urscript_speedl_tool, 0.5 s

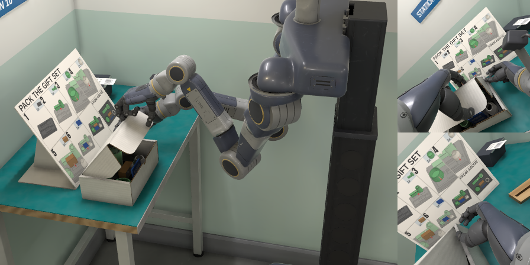R -271 973 1616, -69 40 -60, -52 31 80, 20, tips 16 29 124, 24 65 125, 6 64 125, -10 40 66, -21 39 60. L -206 871 1518, -19 98 5, 95 19 -26, 62, tips 15 -8 124, 24 -84 125, 7 -85 125, -10 -40 66, -21 -39 60. Base. Camera 1057, -1 52 85, 100 3 0

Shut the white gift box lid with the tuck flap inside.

speedl(in_tool([0.000, -0.001, 0.000, 0.00, 0.00, 0.00]), a=5) # right
rq_move(209) # right
set_thumb([-0.002, 0.001, 0.000]) # right
set_index([0.000, 0.000, 0.000]) # right
set_middle([0.000, 0.000, 0.000]) # right
set_ring([0.000, 0.000, 0.000]) # right
set_little([0.000, 0.000, 0.000]) # right
speedl(in_tool([0.000, 0.010, 0.081, 0.38, 0.01, 0.00]), a=5) # left
rq_move(97) # left
set_thumb([0.000, -0.003, 0.002]) # left
set_index([0.000, 0.000, 0.000]) # left
set_middle([-0.002, 0.000, 0.000]) # left
set_ring([0.000, 0.000, 0.000]) # left
set_little([0.000, 0.000, 0.000]) # left
set_base([0.000, 0.000, 0.000])
